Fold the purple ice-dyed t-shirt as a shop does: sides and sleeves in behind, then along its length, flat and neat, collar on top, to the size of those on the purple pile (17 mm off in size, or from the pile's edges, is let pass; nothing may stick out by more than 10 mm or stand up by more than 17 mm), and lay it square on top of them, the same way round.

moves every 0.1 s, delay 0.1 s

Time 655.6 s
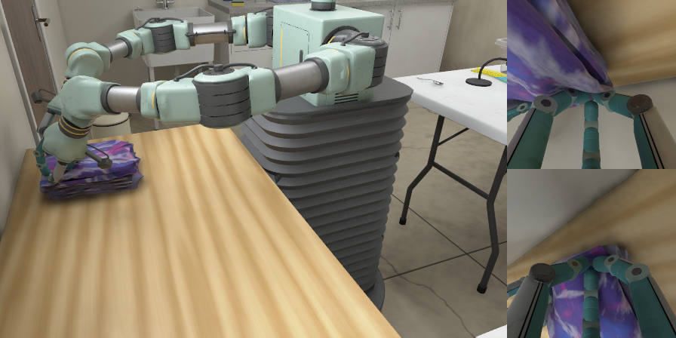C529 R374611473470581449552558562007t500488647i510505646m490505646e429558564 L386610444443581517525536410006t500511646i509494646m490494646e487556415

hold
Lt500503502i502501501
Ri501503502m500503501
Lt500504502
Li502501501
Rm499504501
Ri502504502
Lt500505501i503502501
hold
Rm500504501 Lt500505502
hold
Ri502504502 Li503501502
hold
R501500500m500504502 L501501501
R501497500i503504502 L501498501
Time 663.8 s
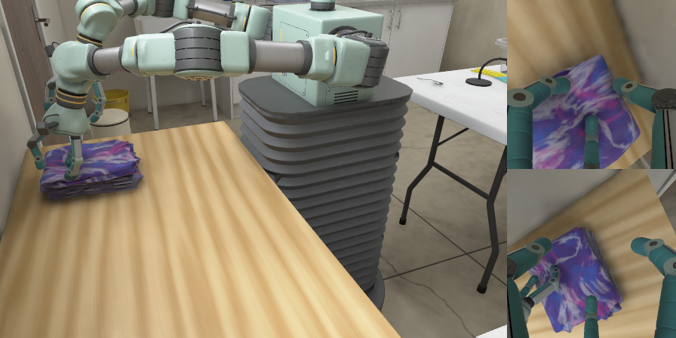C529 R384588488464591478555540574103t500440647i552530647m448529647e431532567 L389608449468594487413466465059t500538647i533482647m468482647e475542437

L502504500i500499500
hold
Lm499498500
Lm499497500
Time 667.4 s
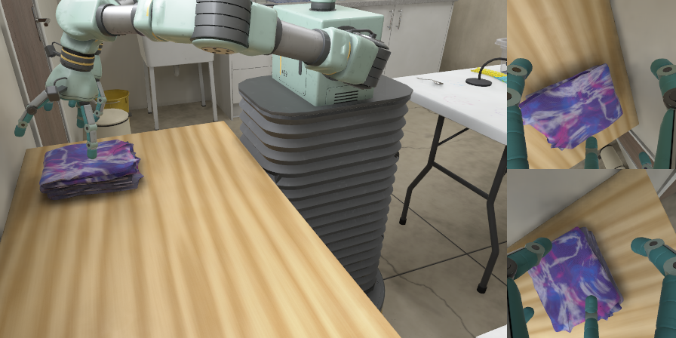C529 R385588488464591478555540574103t500440647i552530647m448529647e431532567 L401585440467594492419467451142t500582646i571459647m429459646e488525421

hold
hold
hold
R503500500501497500500t500505500i497498500m503498500
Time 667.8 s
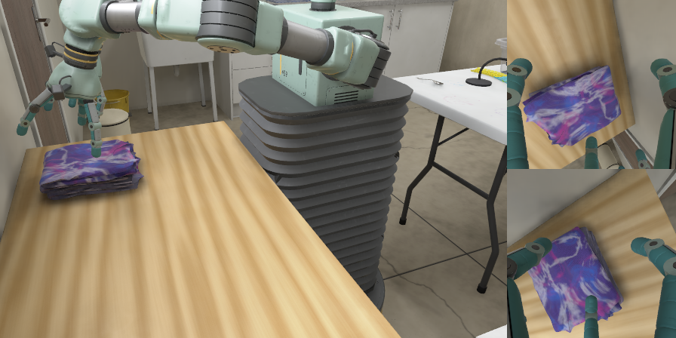C529 R385588488464591478555540574103t500440647i552530647m448529647e431532567 L403583439466594493421468449142t500582646i571459647m429459646e490524419

R506502500502493499500t500512500i490494500m510494500
R509504500503490498500
R510506501504488497500t500508500i490494500m510495500
R511506500505487497500t500504500i491495500m505498500
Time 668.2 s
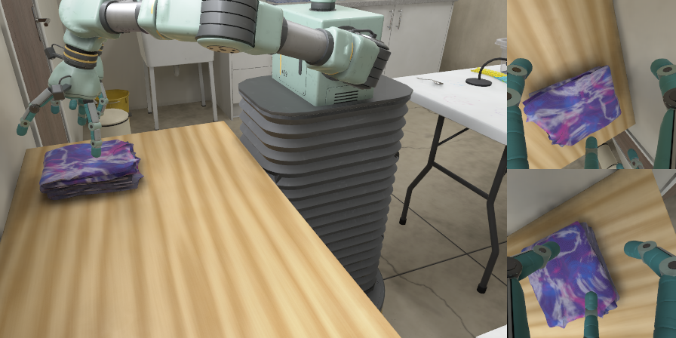C529 R386589488467592478549537579083t500451647i543525647m457525647e431532567 L403583439466594493420468449142t500582646i571459647m429459646e490524419

R512507500505486497500t500503500i496498500m504498500
R513507500505485496500t500504500i496498500m504497500
R513508501505484496500t500505500
R514509500506483496500t500504499i494497499m505497499
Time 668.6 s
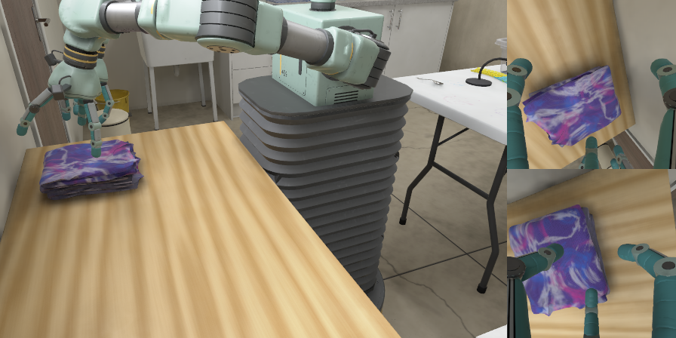C529 R390592488475594478536530588072t500455647i537522647m462522647e431533567 L403583439466594493420468449142t500582646i571459647m429459646e490524419

R514509500506483496500t500511497i485492496m514492496
R515509500506483496500t500501500i500500499m501500500
R515509500506483495500i504502501
R515509500506482495500
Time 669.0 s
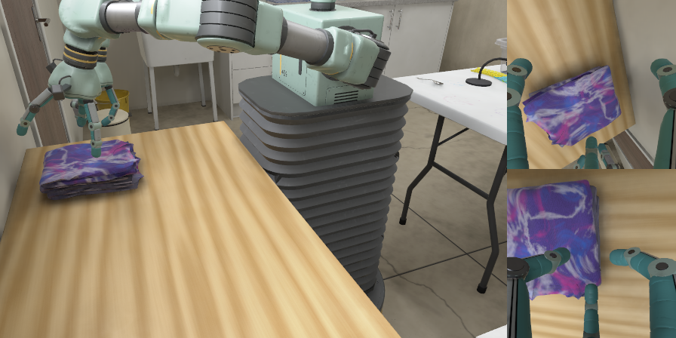C529 R395596488484597481518522596056t500462646i530518645m469518645e431534565 L403583439466594493420468449142t500582646i571459647m429459646e490524419

R515509499506482495500
R514509500506482496500
R514509500506483496500
R513508500505484496500
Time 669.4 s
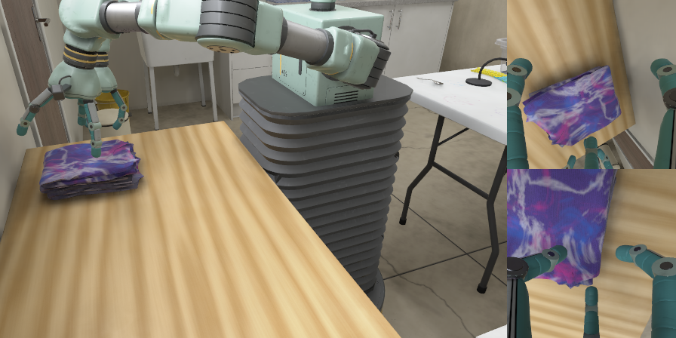C529 R400600488493599486497514599066t500459647i535520647m465520647e431535562 L403583439466594493420468449142t500582646i571459647m429459646e490524419

R513507499505485496500
R512507500504486497500
R511507500504487497500
R510506500504489498500
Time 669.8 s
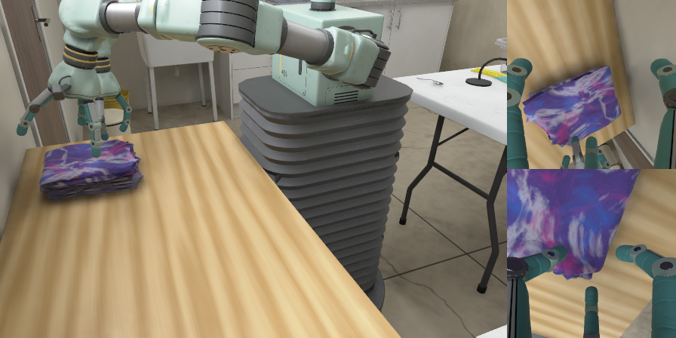C529 R405603488500600491479509597066t500459647i535521647m465520647e431535559 L403583439466594493420468449142t500582646i571459647m429459646e490524419

R508504500504491498500
R506502500502494499500
R503500500501497499500
R502499501
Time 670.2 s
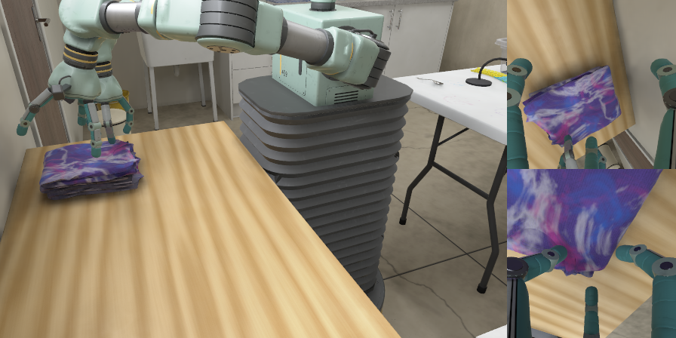C529 R407605488503600495470506595066t500459647i535521647m465520647e432536556 L403583439466594493420468449142t500582646i571459647m429459646e490524419

L501499501
hold
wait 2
Rt500512501i493496501
Rt500507503i494497502
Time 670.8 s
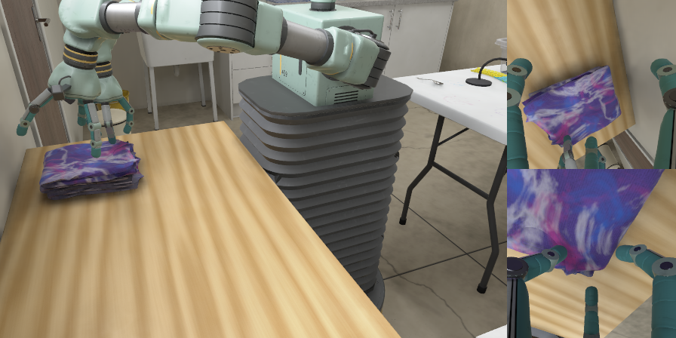C529 R407605488503600495469506595066t500459647i535520647m465520647e432536556 L403583439466594493420468449142t500582646i571459647m429459646e490525419

Rt500507503i494497502
Rt500510502i494496502
Rt500513500i494496502
Rt500515498i493496501
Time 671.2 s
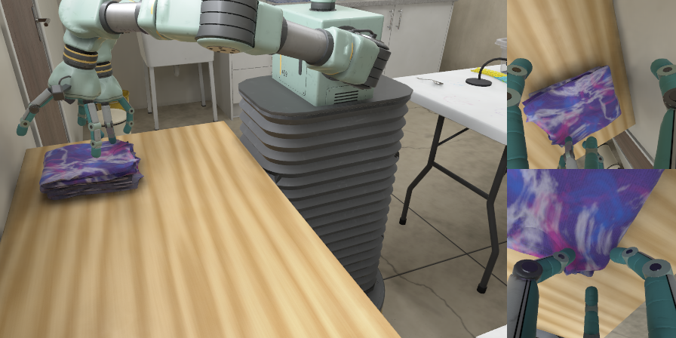C529 R407605488503600495469506595052t500472650i528516649m465520647e432536556 L403583439466594493420468449142t500582646i571459647m429459646e490525419

Rt500516497i491495500
Ri490494498
Rt500507498i489494498
Rt500502499i489494497
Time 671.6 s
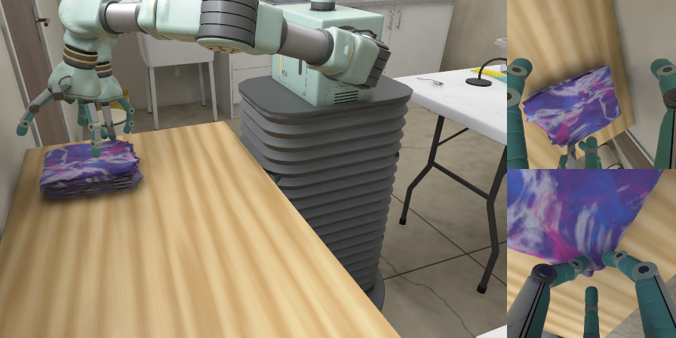C529 R407605488503600495469506595032t500489647i518511649m465520647e432536556 L403583439466594493420468449142t500582646i571459647m429459646e490525419

Ri492495498
hold
hold
R501501501
R501503501501500500500
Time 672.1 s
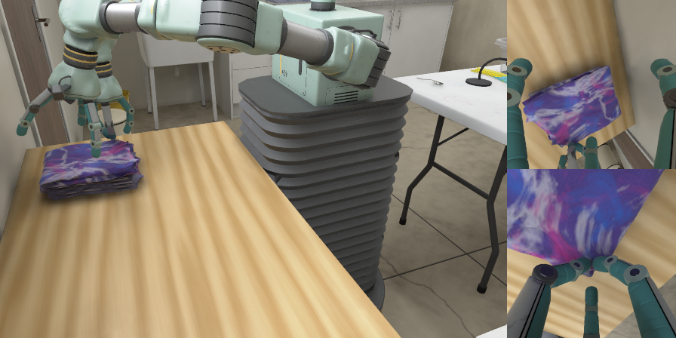C529 R407605488503600495469506595025t500490647i509505647m465520647e432536556 L403583439466594493420468449142t500582646i571459647m429459646e490525419

R501505501501500499500
R501506500502500499500
R501507500502500498500
R501508500502500498500
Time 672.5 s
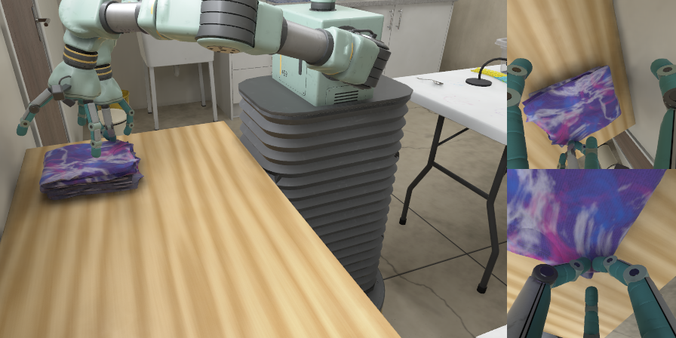C529 R407607488504600496469505595024t500490647i509505647m465520647e432537555 L403583439466594493420468449142t500582646i571459647m429459646e490525419

R501507501502500498500
R501507501502500499500
R501506501502500499500
R502505500
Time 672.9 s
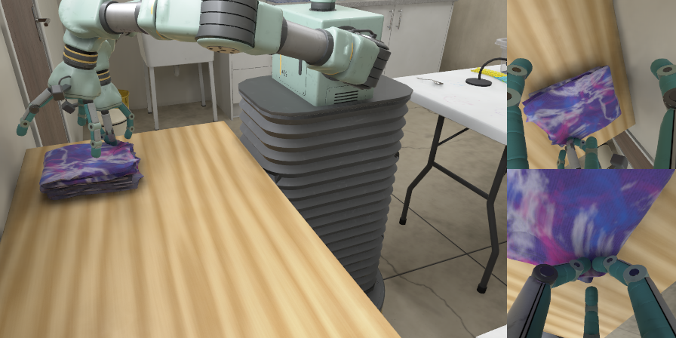C529 R407610488506600499470503595024t500490647i509505647m465520647e432539552 L403583439466594493420468449142t500582646i571459647m429459646e490525419

hold
R501501501
hold
hold
R501500502498500502500
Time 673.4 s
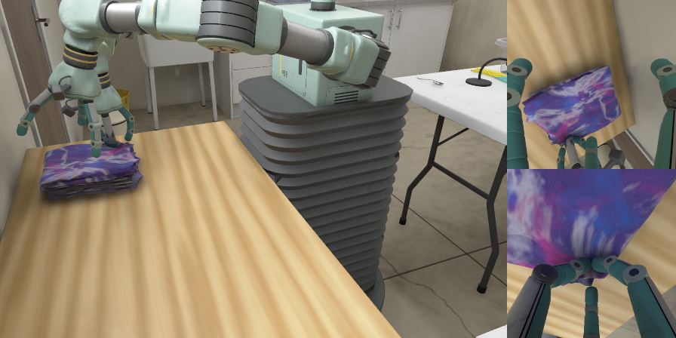C529 R407611488507600500469502595024t500490646i509504647m465520647e432540551 L403583439466594493420468449142t500582646i571459647m429459646e490525419

R502500502495500504500
R502500503493500506500
R503500502493501506500
R502500502495501505500
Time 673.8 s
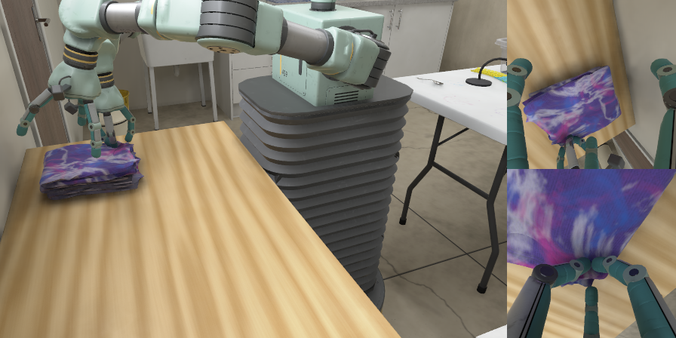C529 R407611488502600494469506595024t500490646i508504647m465520647e431540555 L403583439466594493420468449142t500582646i571459647m429459646e490525419

hold
hold
hold
Rt500502500i499500500m509495500
Rm506497502
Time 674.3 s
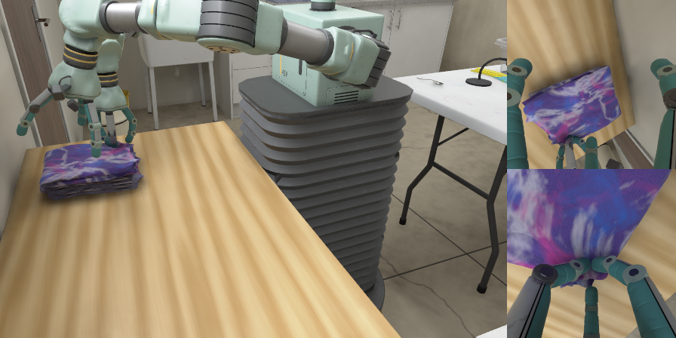C529 R407611488499600491470508595024t500490646i508504647m465520647e430540559 L403583439466594493420468449142t500582646i571459647m429459646e490525419

Rm506496502
Ri499500500m506496502
Rm508495500
Rm509495499
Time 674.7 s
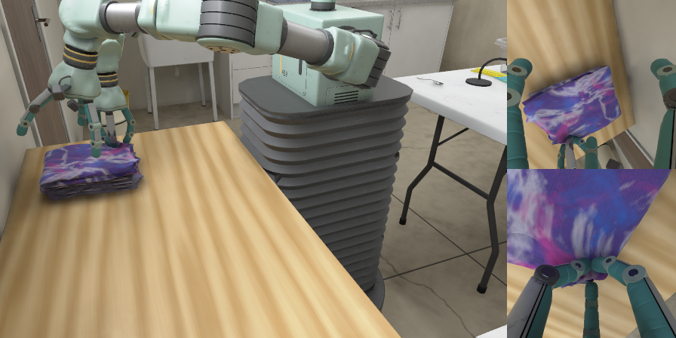C529 R407611488499600491470508595018t500492647i508504647m471517649e430540559 L403583439466594493420468449142t500582646i571459647m429459646e490525419

R501500500m510494499
Rm510494498
Rm510494498
Rm510494497
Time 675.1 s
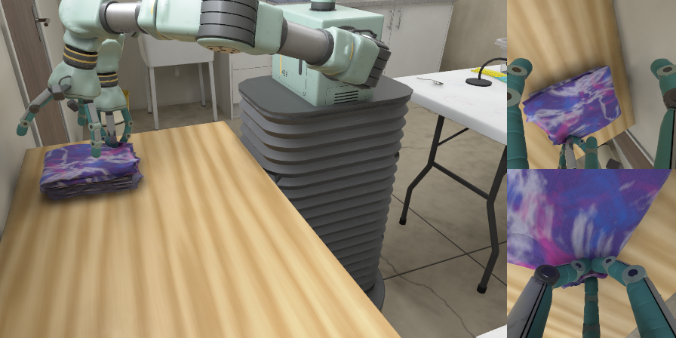C529 R407611488499600491470508595009t500492647i507504647m481510648e430540559 L403583439466594493420468449142t500582646i571459647m429459646e490525419

Rm510495497
Rm510495496
Rm509495496
hold
hold
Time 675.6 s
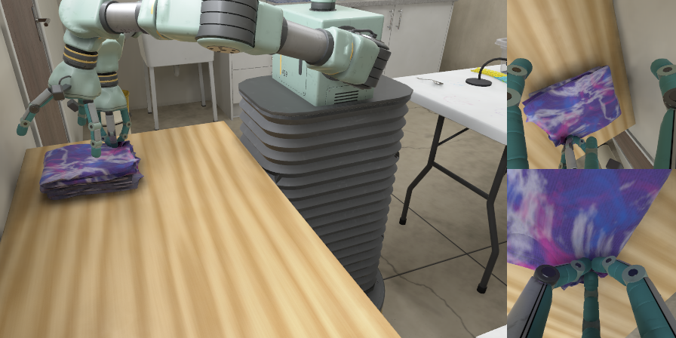C529 R407611488499600491470508595004t500491647i508504647m489505646e430540559 L403583439466594493420468449142t500582646i571459647m429459646e490525419

R501498500
R501496500
R501495500
R501494500
R501493501
R502493501
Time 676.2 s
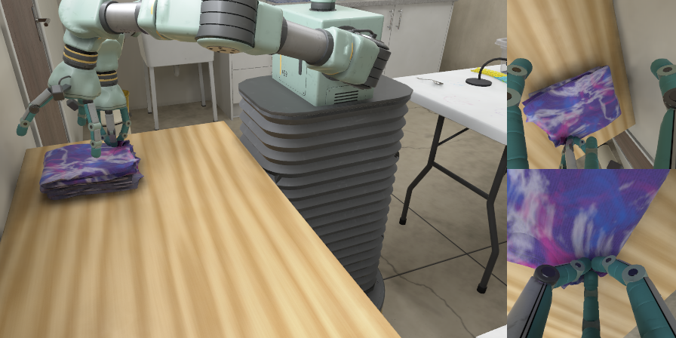C529 R407610488499600491470508595004t500491647i508503647m490505646e430539559 L403583439466594493420468449142t500582646i571459647m429459646e490525419

R502493501
R501494500
R501495500
hold
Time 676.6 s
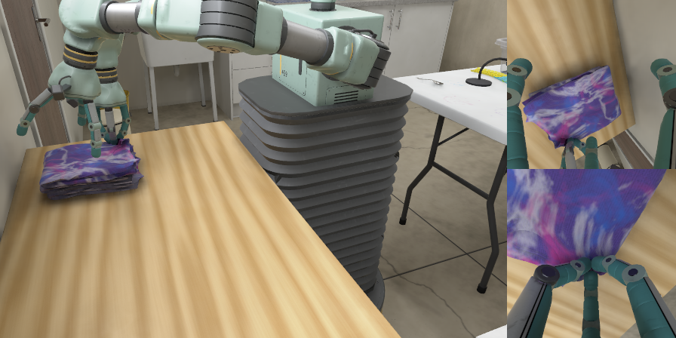C529 R407609488499600491470508595004t500491647i509503647m490505646e431538559 L403583439466594493420468449142t500582646i571459647m429459646e490525419

hold
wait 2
R502498501
R504498502
R505498502
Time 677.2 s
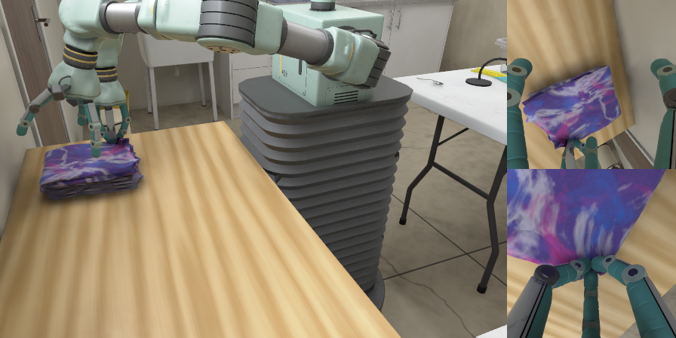C529 R407608488499600491470508595004t500491647i509503647m490505646e431538559 L403583439466594493420468449142t500582646i571459647m429459646e490525419

R505498502
R505498502
R505499502
R505500502
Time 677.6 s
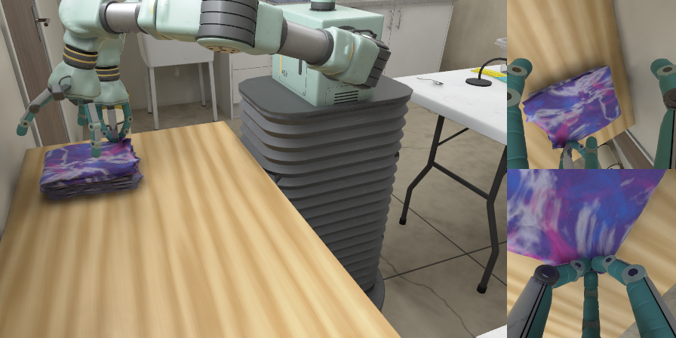C529 R409608488499600491470508595004t500491647i509503647m490505646e431537560 L403583439466594493420468449142t500582646i571459647m429459646e490525419

R504502502
R504503502
R503504501
R503503501
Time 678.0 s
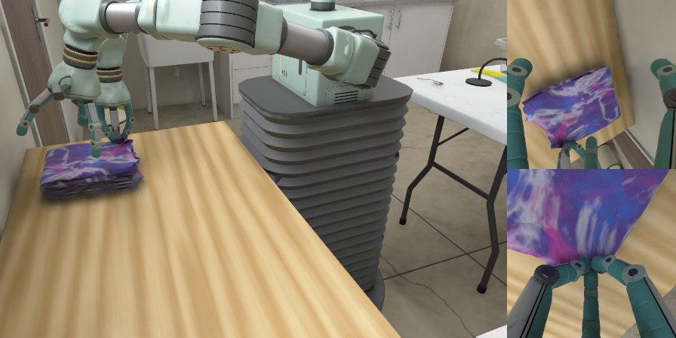C529 R410609489499600491470508595004t500491647i509503647m490505646e431538561 L403583439466594493420468449142t500582646i571459647m429459646e490525419

R502503501
R502501501
hold
hold
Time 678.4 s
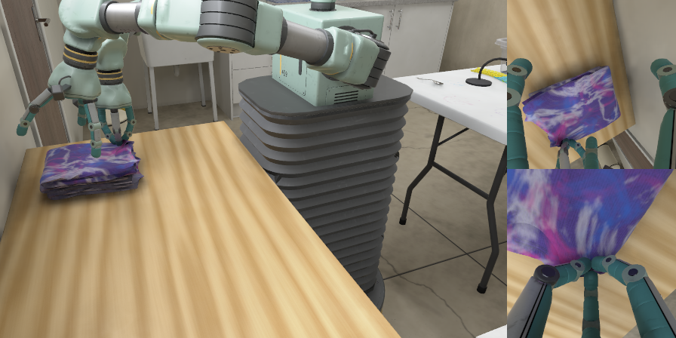C529 R410610489499600491470508595004t500491647i509503647m490505646e430538561 L403583439466594493420468449142t500582646i571459647m429459646e490525419

R502500500
R501502500
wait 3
R502499501t500499500i500502500m494504500
hold
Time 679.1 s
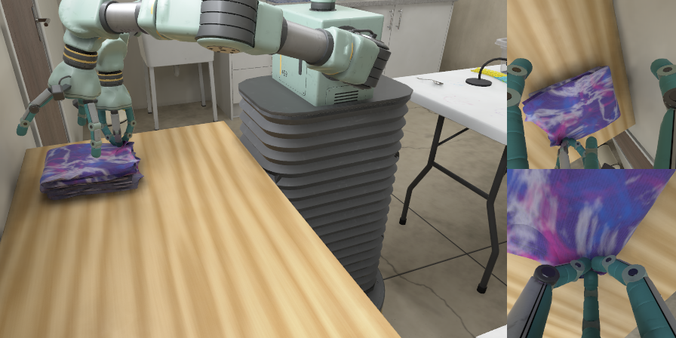C529 R410611489499600491470508595004t500491647i509503647m490505646e430539561 L403583439466594493420468449142t500582646i571459647m429459646e490525419

hold
Rm494504499
Rm493504500
Rm492505500
